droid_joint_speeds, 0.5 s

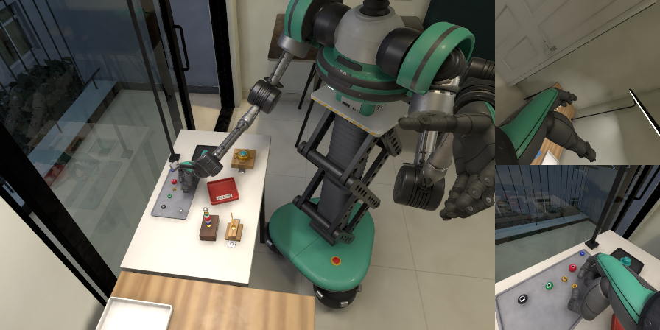R joints 32 7 -28 62 -24 -93 135, 560 -260 16, 40 -11 -91, -28 -96 -1, 10, tips 17 29 106, 17 65 108, 6 43 74, -10 40 66, -22 39 59. L joints 44 23 24 129 15 -94 105, 477 416 612, 95 -30 6, -30 -90 31, 96, tips 15 12 123, 21 -106 124, 4 -106 125, -13 -107 122, -28 -104 102. Torso joints 349. Camera 821 504 912, -41 -56 -72, -78 62 -4

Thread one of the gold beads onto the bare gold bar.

[0.04, -0.03, 0.00, -0.15, -0.01, 0.09, 0.04, 0.90, 0.000, 0.003, 0.000, 0.000, -0.003, 0.000, 0.000, 0.000, 0.000, 0.000, 0.000, 0.000, 0.000, 0.000, 0.000, 0.00, 0.00, 0.00, 0.00, 0.00, 0.00, 0.00, 0.00, 0.000, 0.000, 0.000, 0.000, 0.000, 0.000, 0.000, 0.000, 0.000, 0.000, 0.000, 0.000, 0.000, 0.000, 0.000, 0.000]
